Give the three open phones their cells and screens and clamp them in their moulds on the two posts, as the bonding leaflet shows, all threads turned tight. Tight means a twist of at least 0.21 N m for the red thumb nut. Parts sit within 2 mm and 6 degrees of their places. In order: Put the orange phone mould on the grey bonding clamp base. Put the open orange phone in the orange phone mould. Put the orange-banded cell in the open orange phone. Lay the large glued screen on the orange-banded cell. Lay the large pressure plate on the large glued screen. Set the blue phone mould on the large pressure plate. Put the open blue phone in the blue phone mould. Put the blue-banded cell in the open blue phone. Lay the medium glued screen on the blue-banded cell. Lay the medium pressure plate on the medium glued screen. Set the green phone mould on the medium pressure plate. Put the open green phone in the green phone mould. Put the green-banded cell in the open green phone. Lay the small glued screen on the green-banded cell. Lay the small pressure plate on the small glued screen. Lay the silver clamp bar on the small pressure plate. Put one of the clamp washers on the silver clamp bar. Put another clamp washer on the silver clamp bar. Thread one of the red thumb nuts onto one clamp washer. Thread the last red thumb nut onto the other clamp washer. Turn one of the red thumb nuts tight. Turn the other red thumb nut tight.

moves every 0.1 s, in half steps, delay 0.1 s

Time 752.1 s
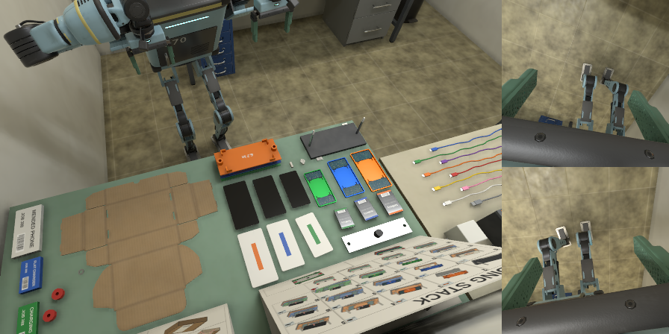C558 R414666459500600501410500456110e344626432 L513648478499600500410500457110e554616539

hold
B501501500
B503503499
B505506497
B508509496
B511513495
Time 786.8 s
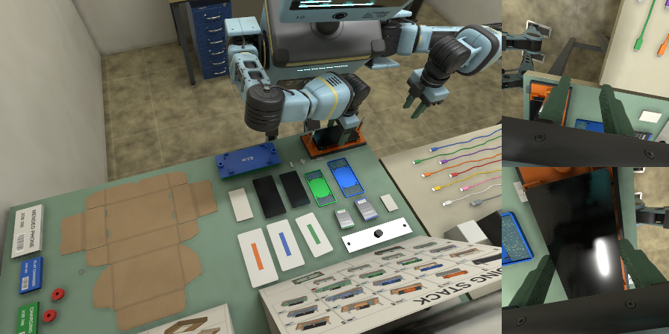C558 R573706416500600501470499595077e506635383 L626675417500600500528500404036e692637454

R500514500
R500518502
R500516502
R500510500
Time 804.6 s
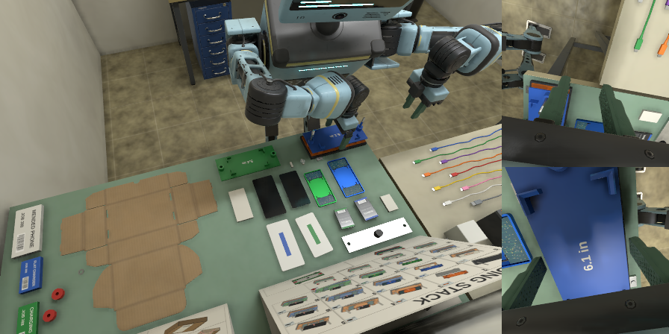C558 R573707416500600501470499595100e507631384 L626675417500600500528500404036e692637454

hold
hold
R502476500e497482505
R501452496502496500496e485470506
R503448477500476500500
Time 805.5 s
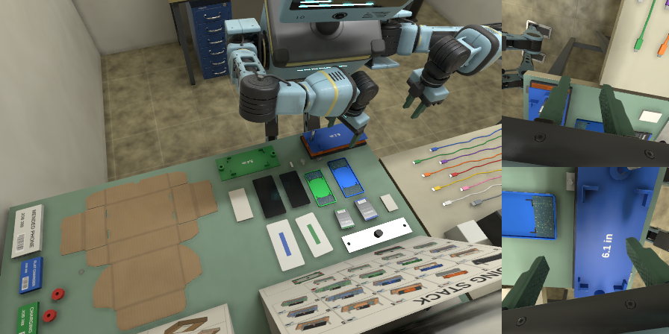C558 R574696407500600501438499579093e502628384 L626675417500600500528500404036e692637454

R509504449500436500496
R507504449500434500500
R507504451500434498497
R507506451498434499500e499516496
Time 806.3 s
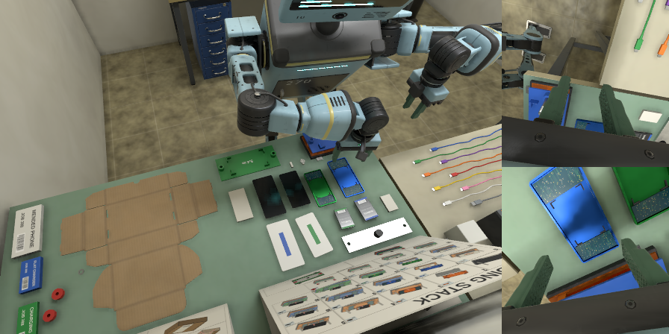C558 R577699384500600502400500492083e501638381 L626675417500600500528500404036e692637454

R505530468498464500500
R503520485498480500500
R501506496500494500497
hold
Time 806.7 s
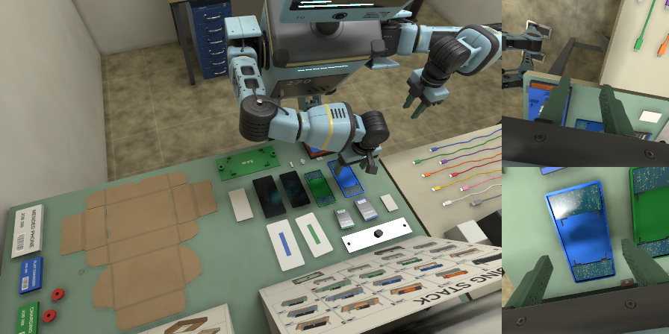C558 R578704378500600501405500470083e502643381 L626675417500600500528500404036e692637454

hold
hold
hold
R500526502
R499550502
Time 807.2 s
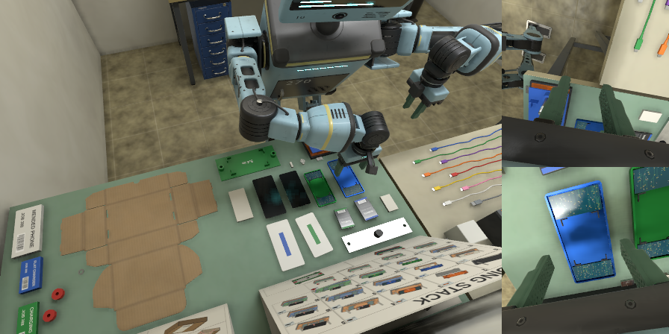C558 R578704378500600501405501470080e502643381 L626675417500600500528500404036e692637454

R499554502500498500500
R500542500
R500524502
hold
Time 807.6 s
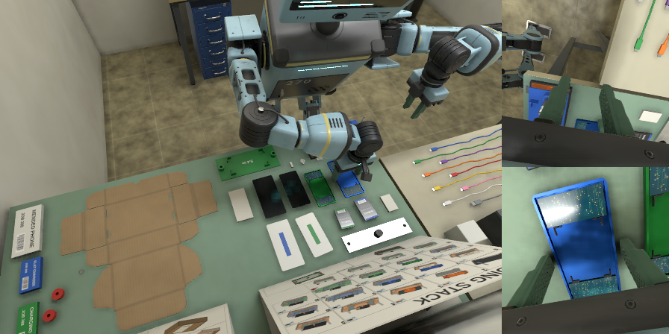C558 R578715378500600502405500469080e502648380 L626675417500600500528500404036e692637454

R500500500
hold
R500500500500500498486
R500500500
hold
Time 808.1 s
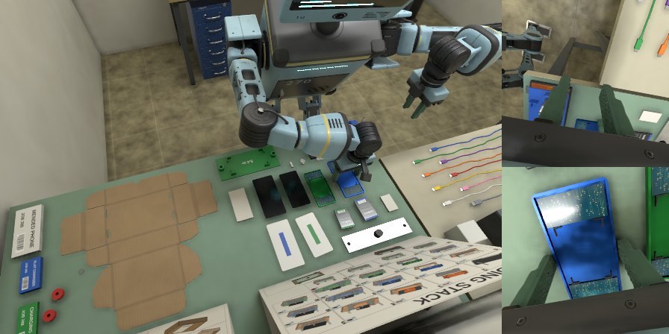C558 R578715378501600501405501469071e502649380 L626675417500600500528500404036e692637454

hold
R500496500
R500476500500504500494
R500454502500512500500
R498434511500532500500
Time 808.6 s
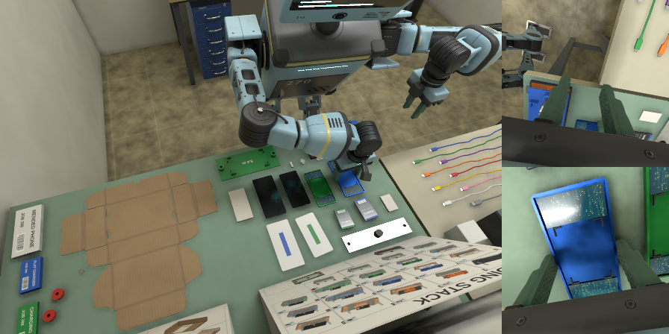C558 R578713378501600501405501470071e502648380 L626675417500600500528500404036e692637454

R495424524500552502500e497446505
R495434540500564500500
R494452553500566500500
R491466558500566500500
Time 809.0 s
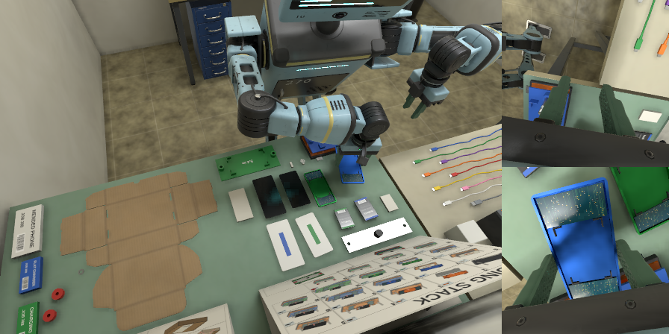C558 R577698383501600501400501505071e501638381 L626675417500600500528500404036e692637454

R491472558502568500500
R493474557502568500500e500464510
R493474557500568500500e503456514
R491474560500566500500
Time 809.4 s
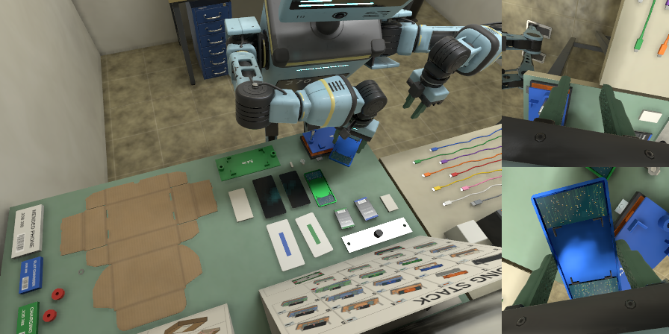C558 R576691396501600501415500553071e500631383 L626675417500600500528500404036e692637454

R492472563502566500500
R490478572502566500500
R491490574500562500500
R495530548500542500500e516486508
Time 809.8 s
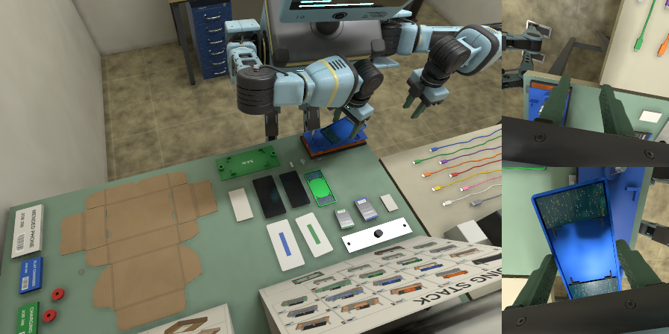C558 R574686410501600501451500587071e501622386 L626675417500600500528500404036e692637454

R500566516502520500500e516516496
R500570500
R500556498
R500530500
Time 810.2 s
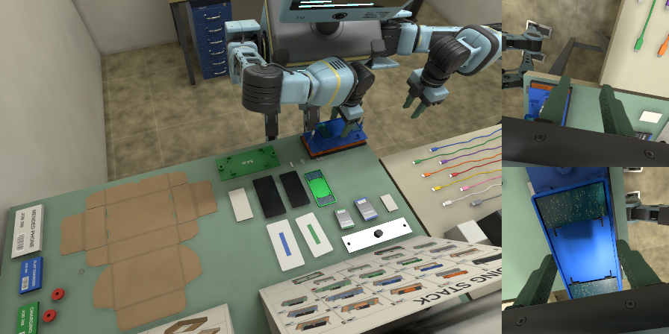C558 R573696416500600501470499595071e505623386 L626675417500600500528500404036e692637454

hold
hold
hold
R500506500
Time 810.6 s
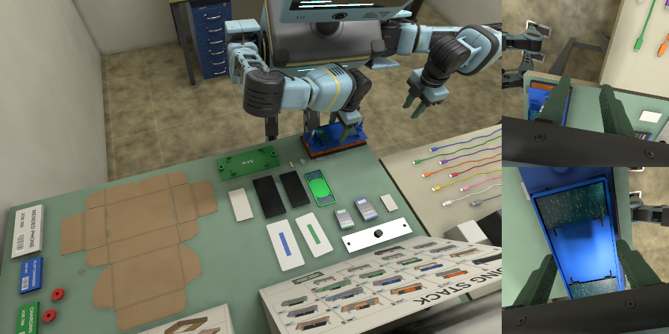C558 R573700417501600501470499595071e505625386 L626675417500600500528500404036e692637454

R500514500500500502500
R500518500
R500516500
R500516500
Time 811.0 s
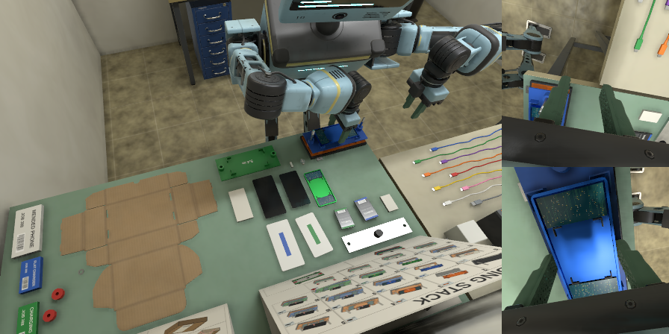C558 R573703416500600501470499595071e506627385 L626675417500600500528500404036e692637454

R500516500
R500510500
hold
hold
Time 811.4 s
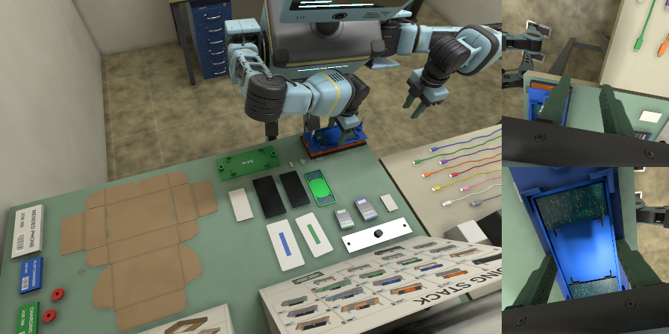C558 R573706416500600501470499595071e507628385 L626675417500600500528500404036e692637454

R500502500498500500510
R500502500498500500508
hold
hold
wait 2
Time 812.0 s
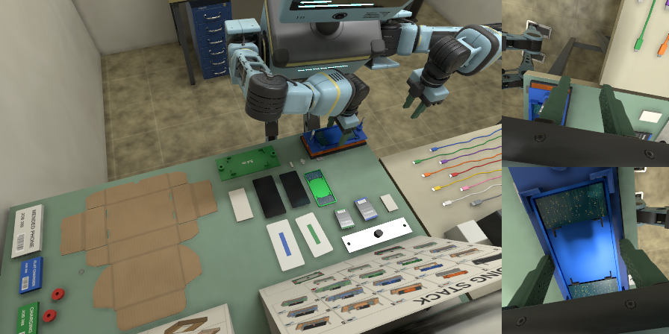C558 R573706416500600500470500595079e507628385 L626675417500600500528500404036e692637454

R500474500
R503450493
R510450455
R519466413502498501500e481498496
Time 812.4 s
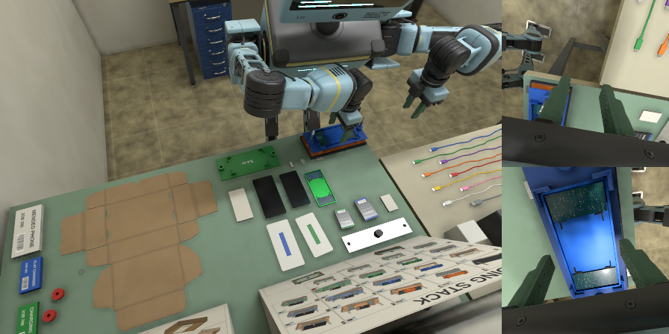C558 R574699415500600500469500595079e506626386 L626675417500600500528500404036e692637454

R525482387
R529494380500498500503
R529502378
R529504378498498500500
